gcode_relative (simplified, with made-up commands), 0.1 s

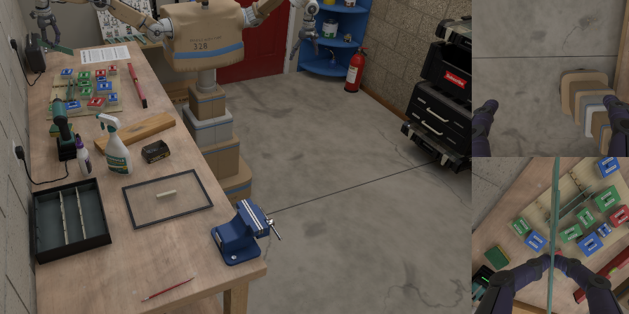R 12 -759 1211, -7 2 -100, -63 78 5, 0, tips 0 -6 145, 0 8 146. L 440 356 1148, 0 0 -100, 0 -100 0, 126, tips 0 75 146, 0 -74 147. Base. Camera 1938 -740 1965, -70 34 -63, 42 91 2

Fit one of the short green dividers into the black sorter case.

T1 G91 G1 X0.5 Y-0.1 Z-0.1
T2 G91 G1 X0.5 Y-0.1 Z-0.2
M100 (base) 15.3 -0.3 -0.1
